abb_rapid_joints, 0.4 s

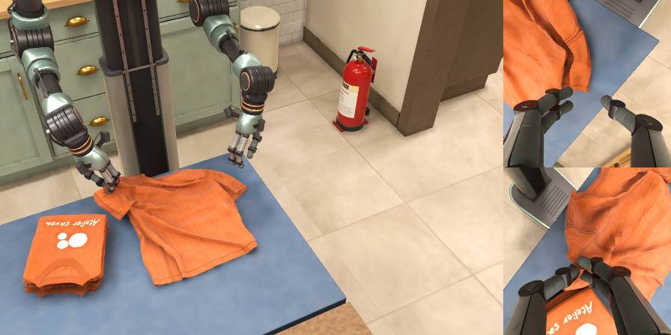R joints -14 9 100 26 -81 -42, 351 -215 99, 7 29 -95, 74 62 25, 0, tips 0 -18 143, 12 -5 144, -12 -4 144. L joints -8 -7 94 6 -80 -64, 393 150 93, 11 -21 -97, -46 85 -24, 40, tips 0 29 145, 12 -29 147, -12 -28 146. Torso joints 943. Base. Camera 1460 -354 1162, -65 32 -68, 44 90 1
T_ROB_R: MoveAbsJ [-14.3,8.8,99.8,25.5,-80.9,-41.9], vmax, fine, tool0;
T_ROB_R: g_MoveTo 0.0;
T_ROB_R: Set_thumb [0.0,-18.4,143.2];
T_ROB_R: Set_index [11.5,-5.0,143.6];
T_ROB_R: Set_middle [-11.5,-4.2,144.3];
T_ROB_L: MoveAbsJ [-8.5,-6.7,94.5,5.8,-79.6,-63.5], vmax, fine, tool0;
T_ROB_L: g_MoveTo 40.0;
T_ROB_L: Set_thumb [0.0,28.8,145.1];
T_ROB_L: Set_index [11.5,-28.5,146.7];
T_ROB_L: Set_middle [-11.5,-28.2,146.5];
Set_torso [942.9];
Set_base [0.0,0.0,0.0];

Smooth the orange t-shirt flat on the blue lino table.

T_ROB_R: MoveAbsJ [-14.5,9.7,100.0,27.1,-80.8,-40.8], vmax, fine, tool0;
T_ROB_R: Set_thumb [0.0,4.5,132.1];
T_ROB_R: Set_index [11.5,-20.0,134.2];
T_ROB_R: Set_middle [-11.5,-20.4,134.4];
T_ROB_L: MoveAbsJ [-8.4,-6.7,94.4,5.8,-79.6,-63.5], vmax, fine, tool0;
T_ROB_L: Set_thumb [0.0,28.8,145.0];
T_ROB_L: Set_index [11.5,-28.2,146.7];
T_ROB_L: Set_middle [-11.5,-28.2,146.4];
Set_base [0.0,0.1,0.0];
